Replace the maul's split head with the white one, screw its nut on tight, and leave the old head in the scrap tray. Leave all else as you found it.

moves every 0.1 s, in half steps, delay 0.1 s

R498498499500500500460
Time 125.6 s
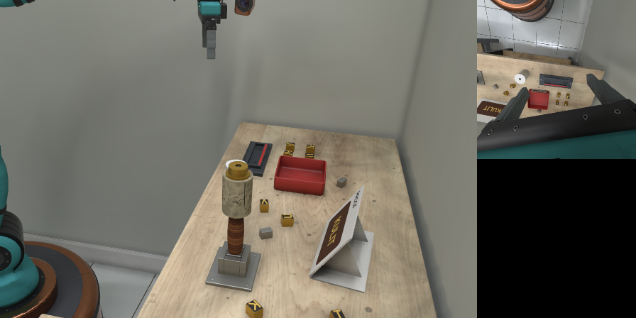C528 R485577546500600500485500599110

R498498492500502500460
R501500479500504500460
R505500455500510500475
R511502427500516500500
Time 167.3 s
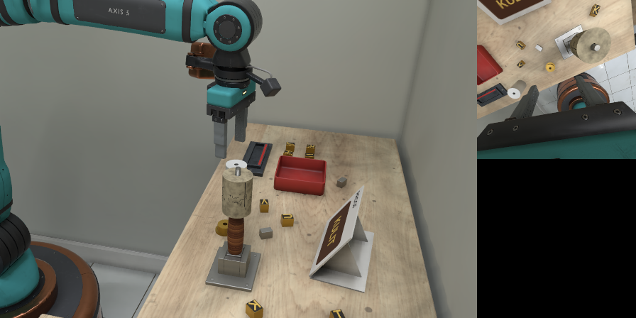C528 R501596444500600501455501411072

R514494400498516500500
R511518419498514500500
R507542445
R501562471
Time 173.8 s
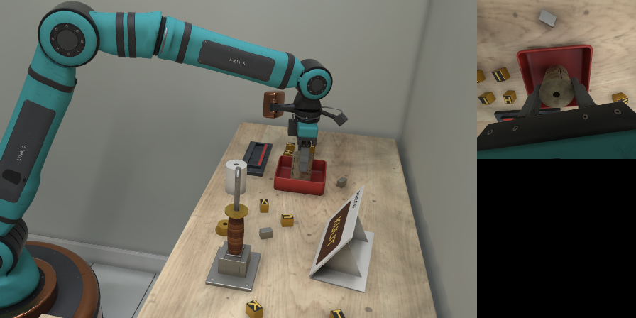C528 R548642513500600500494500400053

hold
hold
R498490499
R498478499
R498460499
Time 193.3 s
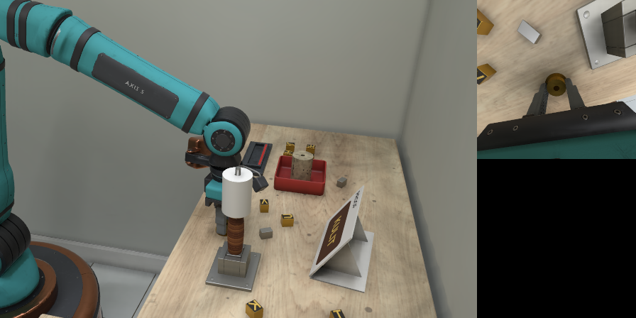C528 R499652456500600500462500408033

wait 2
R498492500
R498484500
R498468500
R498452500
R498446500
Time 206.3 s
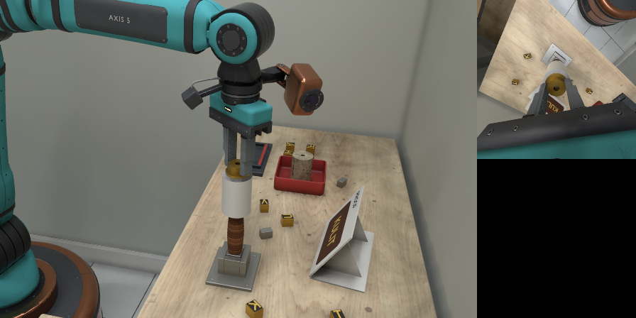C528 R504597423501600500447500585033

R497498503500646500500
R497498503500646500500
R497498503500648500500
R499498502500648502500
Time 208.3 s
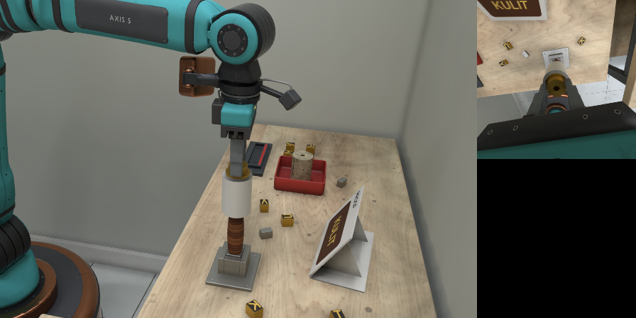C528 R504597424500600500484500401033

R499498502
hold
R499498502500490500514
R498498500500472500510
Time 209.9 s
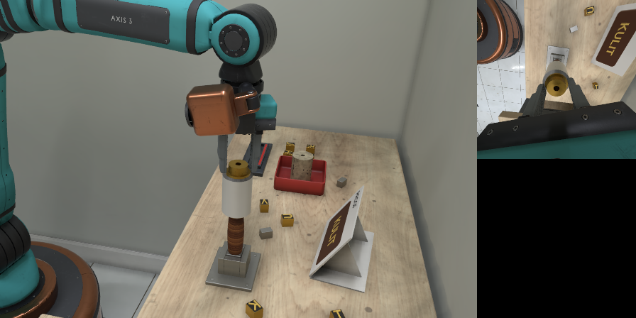C528 R504597424499600500597501526043

R496496501500354498500
R498498500500352500500
R498498500500352500500
R499498502500352500500
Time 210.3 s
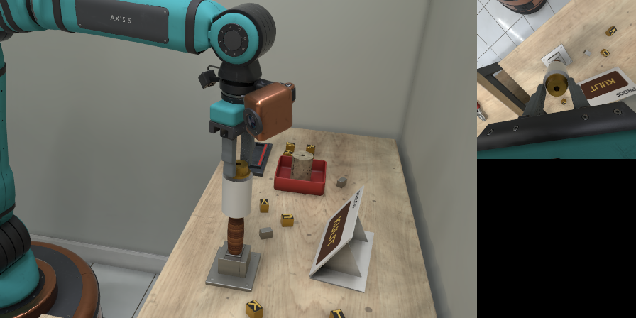C528 R504597423499600500546500589043

R499496502501352498500
R499496502501352498500
R498496500502352500500
R496498501500354500500
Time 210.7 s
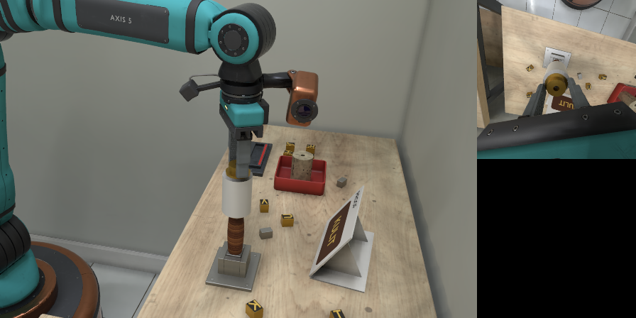C528 R504597424500600500465500594043

R496498501500354500500
R497498503500354500500
R499496502502352500500
R499498502502352500500
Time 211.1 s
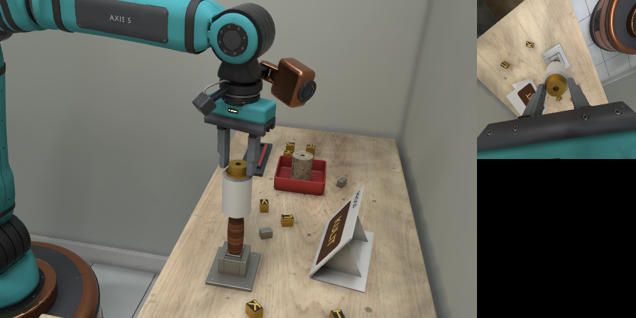C528 R504597424500600499408500538043

R498498500502352500500
R498498500500352500500
R498496500500358500500
R499496502500370500500
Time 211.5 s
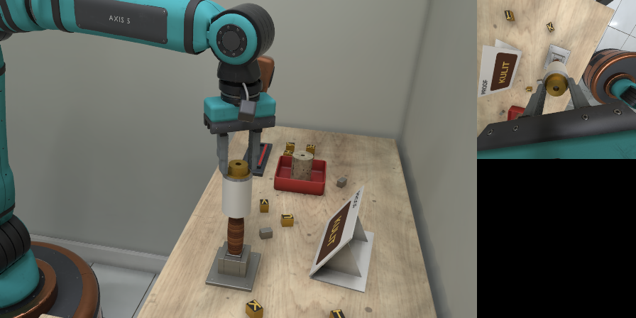C528 R504597424500600500410500457043

R499496502500400502500
R499498502499438502500
hold
R496498501500492500500
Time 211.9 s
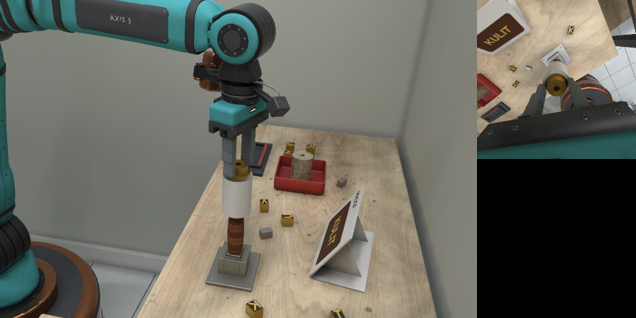C528 R504597424500600500444500417043

R496496501
hold
R499496502500504500460
R499498502500518500460
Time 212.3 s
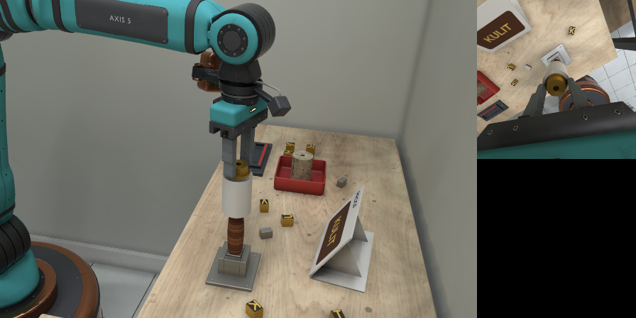C528 R504597424500600500446500416042

R499498502500540500467
R498498500500578500500
R498498500500612500500
R498498500500636500500
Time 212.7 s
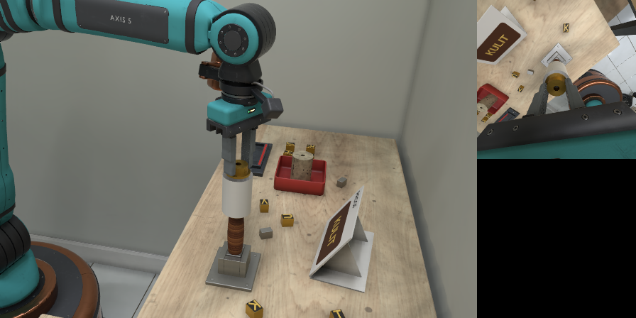C528 R504597424500600500426500433033

R496498501498644500500
R496498501498646500500
R496498501498648500500
R496498501498648500500
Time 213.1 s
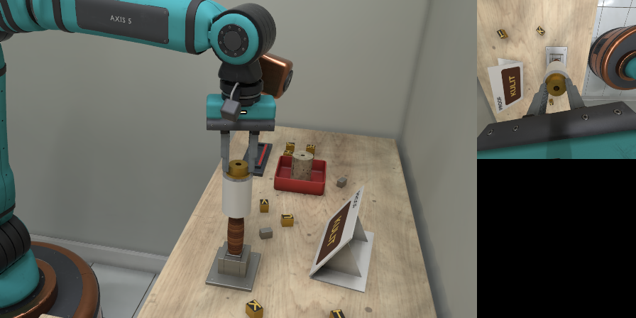C528 R504597424500600501400500507033

R496498501498648500500
R497498503498648500500
R497498503500648500500
R499498502500648500500
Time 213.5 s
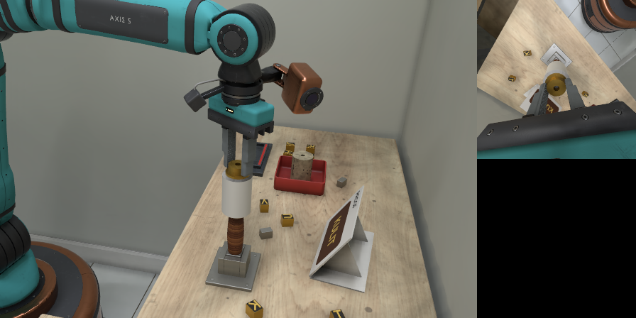C528 R504597424500600500438500579033

R499498502500648500500
R499498502500646500500
R497498503500646500500
R496498501500648500500
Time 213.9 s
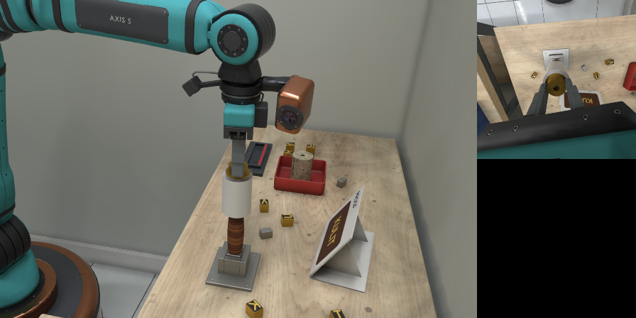C528 R504597424500600500516500599033

R496498501500648500500
R498498500500648500500
R499498502500648502500
R499498502500648502500
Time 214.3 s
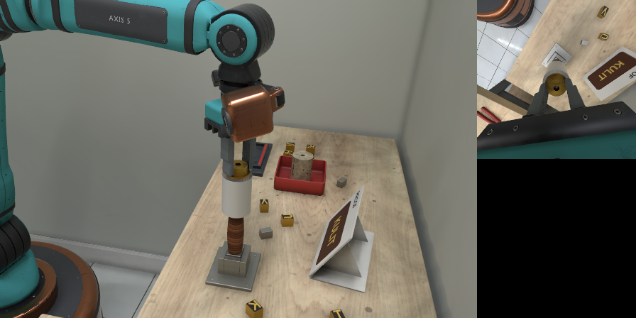C528 R504597423500600500584500555033

R499498502500648500500
R497498503500648500500
R497498503500648500500
R499498502500648500500
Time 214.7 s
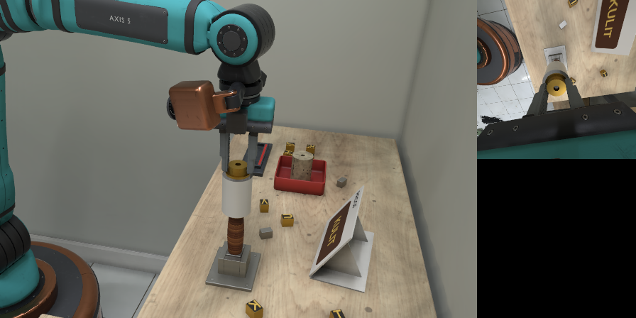C528 R504597424500600500597500475033

R498498500500648500500
R498498500500648500500
R498498500500646500500
R498498500500636500500
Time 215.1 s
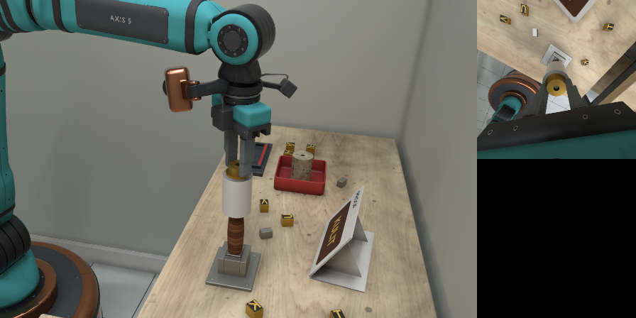C528 R504597424500600500546500411033

R499498502500618500500
R499498502500582500500
hold
hold
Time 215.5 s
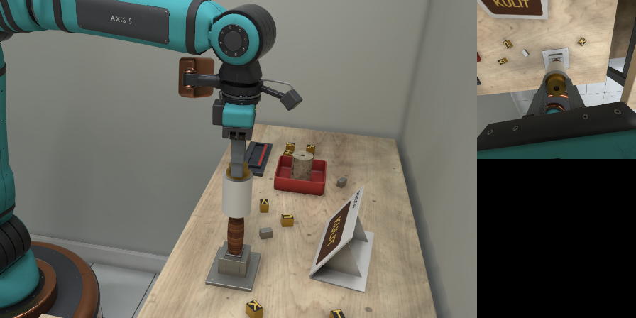C528 R504597424499600500486500401033

hold
hold
hold
R496498501500482498515
R496498501500458498509
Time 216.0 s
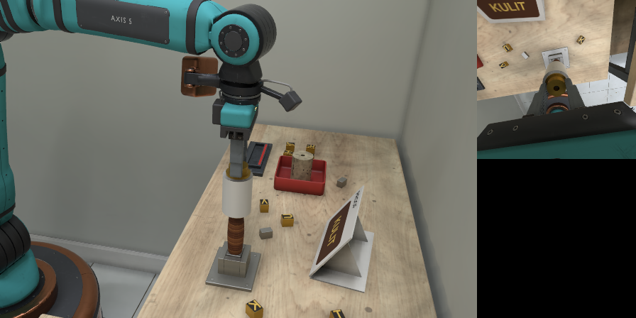C528 R504597424499600500483500401033

R496498501500420500500
R499496502500388500500
R499498502500366500500
R499498502500356500500
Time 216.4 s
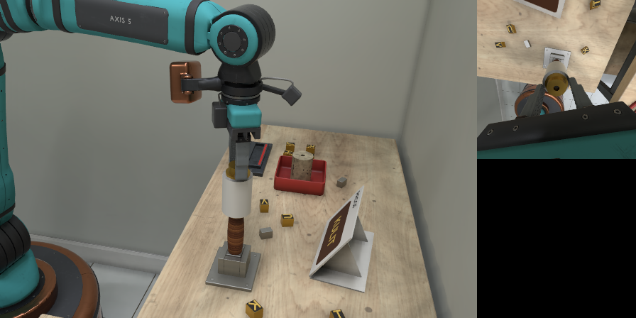C528 R504597424500600500528500404045

R496496501500354500500
R498496500500352500500
R498496500500352500500
R499498502500352500500
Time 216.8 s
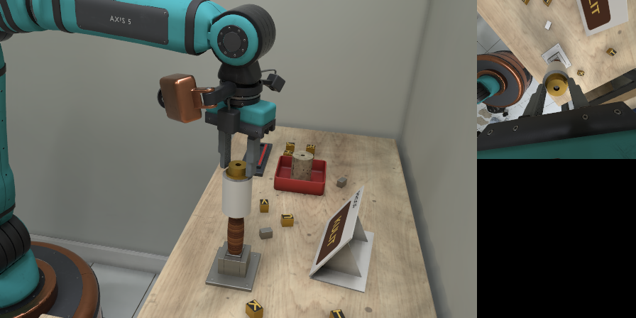C528 R504597423500600501589501455042

R497498503500352498500
R497496503500352498500
R497496503500354498500
R498496500500354498500
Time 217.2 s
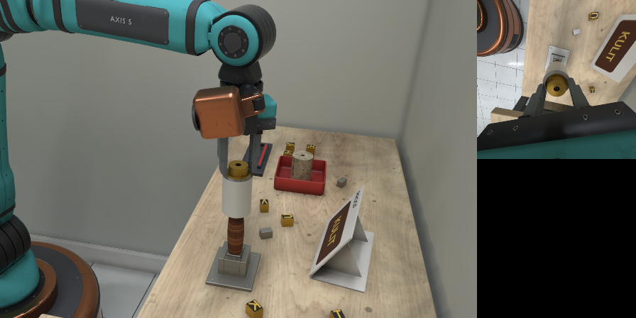C528 R504597424500600501593500536042

R498498500500352498500
R498498500500352498500
R497496503500352498500
R499496502500352498500
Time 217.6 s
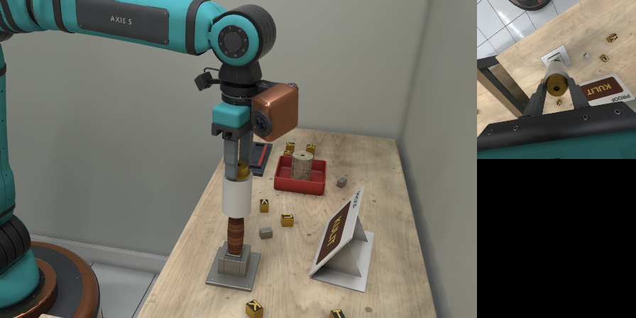C528 R504597423500600500537500593042

R499496502500352500500
R498498500500352500500
R498498500500354500500
R496498501502354500500
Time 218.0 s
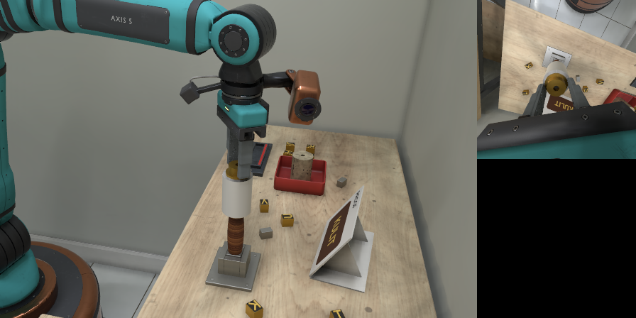C528 R504597424499600500456500590042

R496496501502354500500
R498496500502352500500
R499496502500352500500
R499498502500352500500
